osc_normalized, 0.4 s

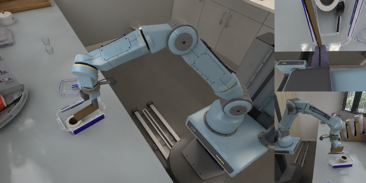R 598 -278 132, 1 -1 -100, 22 -97 1, 1. Camera 682 217 714, -35 -59 -73, -87 49 2

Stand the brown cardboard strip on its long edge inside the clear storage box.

[0.020, 0.004, -0.044, 0.000, 0.000, 0.000, 0.99]
